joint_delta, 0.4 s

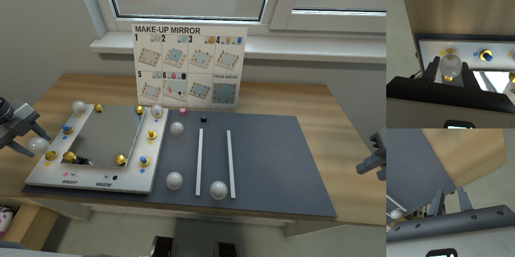R joints 96 94 -103 126 86 -85 50, 301 -384 156, 0 0 -100, -30 -95 0, 30. L joints 47 91 -64 104 -93 74 -88, 337 474 102, -1 0 -100, 98 -20 0, 48. Torso joints 403. Base. Head 5 52. Camera 115 6 509, 61 5 -79, 8 -100 0

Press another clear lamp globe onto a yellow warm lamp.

R500500500500500500500500 L489495492493493482499490 B500500500
